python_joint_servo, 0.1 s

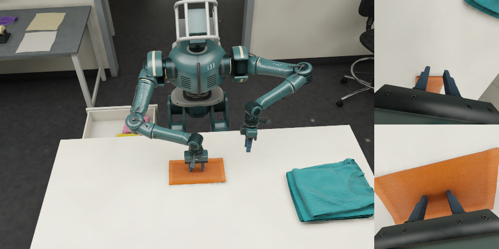R joints 69 19 -85 90 -109 88 71, 448 -37 825, -1 0 -100, -1 -100 0, 47. L joints 109 59 -117 126 -100 65 -23, 417 214 932, 26 -9 -96, 96 -2 26, 33. Torso joints 379. Base. Camera 1572 -74 2281, -70 0 -71, 4 100 -4
right.servo_j([1.211, 0.336, -1.487, 1.569, -1.902, 1.533, 1.236])
right.gripper.move(0.047)
left.servo_j([1.906, 1.029, -2.039, 2.194, -1.752, 1.141, -0.409])
left.gripper.move(0.033)
torso.move(0.379)
base.move(0.000, 0.000, 0.000)

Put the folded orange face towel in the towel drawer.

right.servo_j([1.204, 0.334, -1.492, 1.562, -1.909, 1.525, 1.233])
